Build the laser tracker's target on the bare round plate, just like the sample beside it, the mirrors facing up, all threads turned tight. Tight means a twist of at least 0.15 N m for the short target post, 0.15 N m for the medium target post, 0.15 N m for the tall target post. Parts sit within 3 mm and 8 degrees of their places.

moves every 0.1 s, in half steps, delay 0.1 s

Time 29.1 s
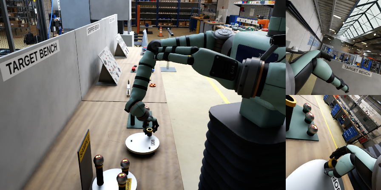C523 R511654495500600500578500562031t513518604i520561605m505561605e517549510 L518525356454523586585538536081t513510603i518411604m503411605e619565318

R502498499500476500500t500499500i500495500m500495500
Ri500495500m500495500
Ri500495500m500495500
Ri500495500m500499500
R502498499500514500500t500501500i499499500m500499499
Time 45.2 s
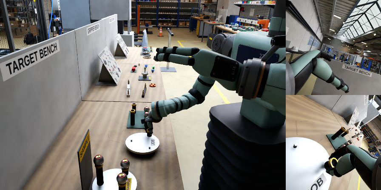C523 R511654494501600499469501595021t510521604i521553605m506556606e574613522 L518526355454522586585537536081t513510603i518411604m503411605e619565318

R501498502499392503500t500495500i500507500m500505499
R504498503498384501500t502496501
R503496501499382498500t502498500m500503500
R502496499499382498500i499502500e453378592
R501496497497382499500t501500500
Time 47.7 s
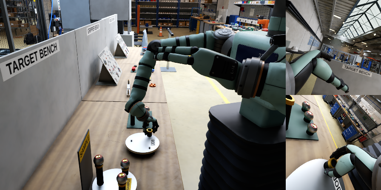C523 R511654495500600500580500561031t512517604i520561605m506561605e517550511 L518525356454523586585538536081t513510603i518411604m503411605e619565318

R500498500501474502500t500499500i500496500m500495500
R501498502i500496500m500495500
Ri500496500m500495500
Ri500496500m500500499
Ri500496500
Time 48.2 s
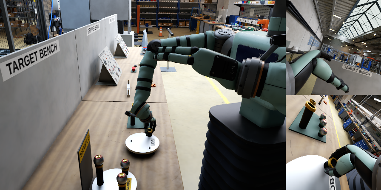C523 R511654495500600500562500579023t513519604i520555605m506555606e517549509 L518525356454523586585538536081t513510603i518411604m503411605e619565318

Rt500502500i500499500m499497499
Rt501508499i500498499m499494499
Rt501514497i499495498m499491498
Rt501516495i499492497m500490496
R501498502500504500500t502519494i498490497m500488495
R503498501500524500500t503527489i498486494m499484492
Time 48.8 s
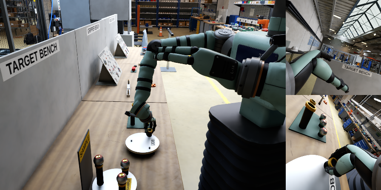C523 R511654495500600500562500578018t513522604i520553605m505553606e517549508 L518525356454523586585538536081t513510603i518411604m503411605e619565318

R503498501500550500500t503528489
R502498499500578500500t502521493i498490496m499487494
R503498498498598501500t501519494i498491497m500488495
R503498498498606501500i498490497
R502498499498606501500t501522492i498488496m500487494
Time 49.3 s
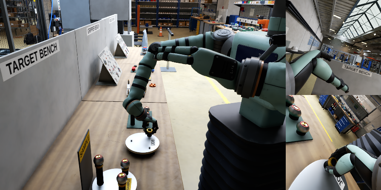C523 R511654494500600500597500523017t514523604i520553605m505552605e519553517 L518525356454523586585538536081t513510603i518411604m503411605e619565318

R502498499500606500500t501525490i498487495m499485493
R502498499500606500500t501522492i498489496m499487494
R501498497498606501500t501525490i497487495m499485493
R501498497498606501500t501523492i497489496m501487494
R501498497498606501500t501526490i497488495m501487493e543490570
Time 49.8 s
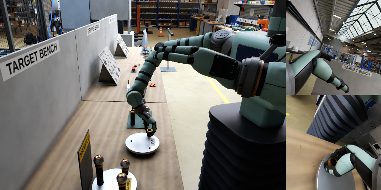C523 R511654494500600500569500428017t514522604i520552605m504552605e527556538 L518525356454523586585538536081t513510603i518411604m503411605e619565318

R501498497500606500500t501528488i497486494m500485492
R499498498500608500500t501529488i498486495
R499498498501606502500
R499498498501606502500i498487495
R498496496498606501500
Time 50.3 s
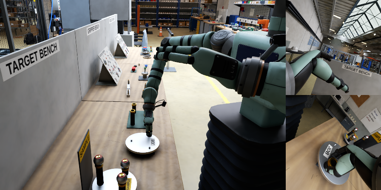C523 R511654494500600501484501401017t513522604i521551605m506552605e536552553 L518525356454523586585538536081t513510603i518411604m503411605e619565318

R496498497498606501500
R497498499500606500500
R498498501503606501500
R498498501503606501500e498550483
R498498501500606500500t505530488i497489496m499485493
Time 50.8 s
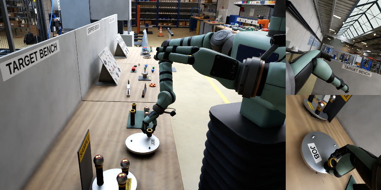C523 R511654494500600500404500474017t511522604i521550604m506552605e537556553 L518525356454523586585538536081t513510603i518411604m503411605e619565318

R498498501500600500500e493556467
R500498500501580502500
R500498500501562502500e503544476
R500498500500554500500e515550485
R500498500500554500500e523558487
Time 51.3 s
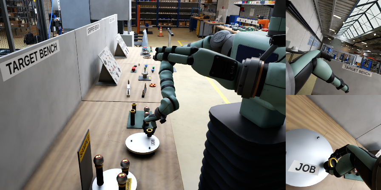C523 R511654495500600500414500551017t512521604i521551605m507552605e537569546 L518525356454523586585538536081t513510603i518411604m503411605e619565318

R500498496500554500500e548584487
R498496492498552501500e594628480
R500496496498552501500t508529488m497483491e627650453
R500496500501554502500e629638415
R500496500501556502500t512528488m498481490e609608387
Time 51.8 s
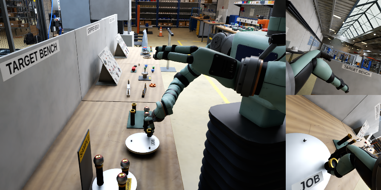C523 R510654494500600499449501586016t507523603i520550605m505554606e556597540 L518525357454523586585538536081t513510603i518411604m503411605e619565318

R503496501503552501500
R504498503502530499500
R504498503500510500500t513529488
hold
hold
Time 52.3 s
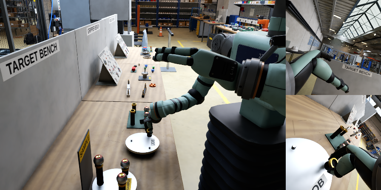C523 R510654494501600500476500597016t507523603i521550605m506554605e573613520 L518525355454522586585537536081t513510603i518411604m503411605e619565318

hold
Rt513528488m498483491
Rt507514496i498494498m499491496
Rt499500500i500499500m501500500
Rt499499500i500501500m503502501
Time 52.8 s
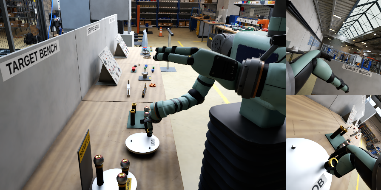C523 R511654494500600500476500597017t509523604i521551605m503553605e573613520 L518525356454523586585538536081t513510603i518411604m503411605e619565318

Rt499498500i500501500m501502500
Rt500499500i500502500m501502500
Rt500497500i500503500m501503500
Rt502493500i500510500m500508500
Rt504495501i499509500m500507500
Rt504498500
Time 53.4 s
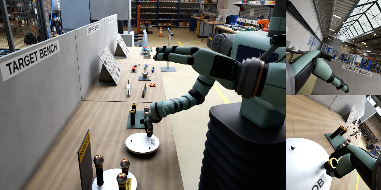C523 R511654494500600500477500597026t508518604i521556605m506558606e573613520 L518525356454523586585538536081t513510603i518411604m503411605e619565318

Rt503501500i499501500m500500499
R501484502t502499500i499503500m500502500e511506483
R501462502e524512464
R500452509500498500500e521512468
R496452523501494502500i500501500e515506485
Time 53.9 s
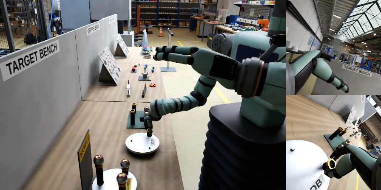C523 R511650495500600499477501597036t512515604i520564605m506564605e576615516 L518525356454523586585538536081t513510603i518411604m503411605e619565318

R488454548501480502500e507496533
R480456575500460500500e498480595
R473460595500444500500e492452646
R471464605500438500500e490416677
R472468607500436500500
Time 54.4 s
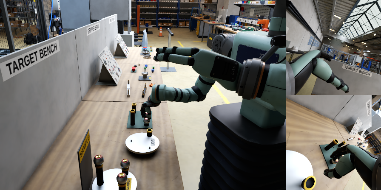C523 R506639510500600500450500587038t513514604i520564605m506565606e577610533 L518525355454522586585538536081t513510603i518411604m503411605e619565318

R474472606500436500500
R473474604497436499500
R472478602497436499500
R470484603498436501500
R470490606498434501500
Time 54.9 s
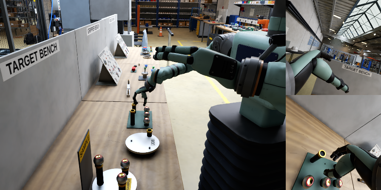C523 R498632539501600500409501542038t513514604i520564605m506565606e580577570 L518525356454523586585538536081t513510603i518411604m503411605e619565318

R472498602498440501500
R475508591496450502500
R477510582497460504500
R479512566500476504500
R487512543501488502500
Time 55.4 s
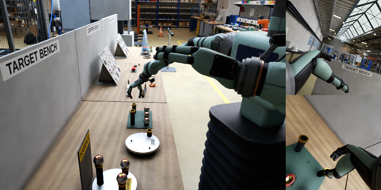C523 R490634564501600499400501490038t513514604i520564605m506565606e577555577 L518525356454523586585538536081t513510603i518411604m503411605e619565318

R497506520
hold
hold
hold
hold
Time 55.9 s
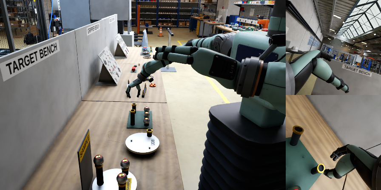C523 R488636570500600499401500485038t513514604i520564605m506565606e576558576 L518525356454523586585538536081t513510603i518411604m503411605e619565318

R502524499
R503550498503498501500
R504558498
R502556499t500503500i500498500m500497500
R502544499t500505500i500495500m500494500
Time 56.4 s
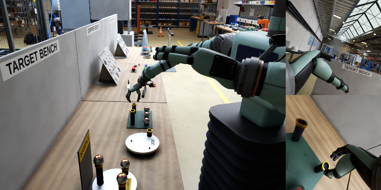C523 R488643570500600501401500484038t513514604i520564605m506565606e575566574 L518525356454523586585538536081t513510603i518411604m503411605e619565318

R503530498
R502512499t500504500i500495500m500494500
R503500501t500504500i500495500m500494500
Ri500495500m500494500
Rt500504500i500495500m500494500
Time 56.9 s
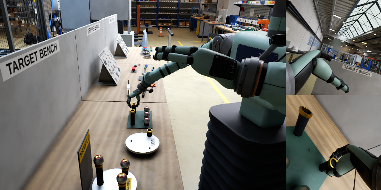C523 R488653570500600501401500484026t513519604i520558605m506557606e574573571 L518525356454523586585538536081t513510603i518411604m503411605e619565318

Rt500501500i500495500m500499499
Rt500499500i500495500
Rt500502500i500499500m499497499
Rt500507499i500499499m499495499
R502494499t501509498
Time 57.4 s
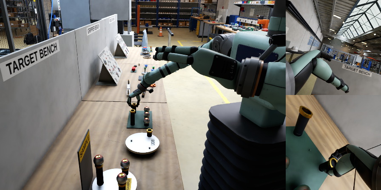C523 R488653570500600501401500484022t513519605i520553606m506554605e574572571 L518525356454523586585538536081t513510603i518411604m503411605e619565318

R502476499i499498499m500495498
R503454496500494500500t500508498i499497499
R505430488500476500500t500508498i499496499m500494498
R509414475498456501500t500509498
R512418455500430500500t500510498m500493498
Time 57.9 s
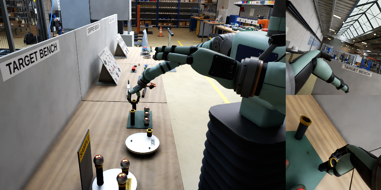C523 R489644569500600501403500476019t513522604i520554605m505553606e575566574 L518525356454523586585538536081t513510603i518411604m503411605e619565318

R514428438499410498500i500496499m500493497
R516440425497398499500
R517450415497392499500
R519460407497390499500
R520468404497390499500
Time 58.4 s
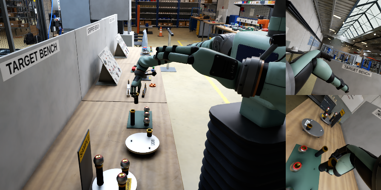C523 R493627551499600501453500412019t513522604i520553605m506553606e571565573 L518525356454523586585538536081t513510603i518411604m503411605e619565318

R522474403499390498500
R523480401499390498500
R523484401499390498500
R523488401500390500500
R523494401500390500500
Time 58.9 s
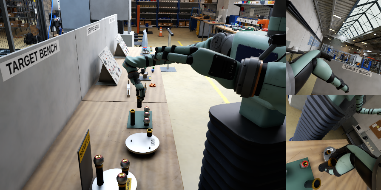C523 R498621525500600500553500415019t513522604i520553605m506553606e552568562 L518525356454523586585538536081t513510603i518411604m503411605e619565318

R523498401499390498500
R521502402499390498500
R520506400500390500500e428480416
R521512402498392501500e429464413
R524516407500394500500e440466408
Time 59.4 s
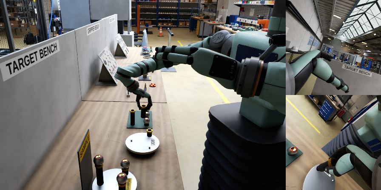C523 R503622500500600500600500494019t513522604i520553605m506553606e533568541 L518525356454523586585538536081t513510603i518411604m503411605e619565318

R524522411500394500500e453480403
R522528415498398501500e466494402
R519538423498416501500e481510412 L504498503
R517544436500436500500t499511497e498532426
R512542459500460500500e508538452
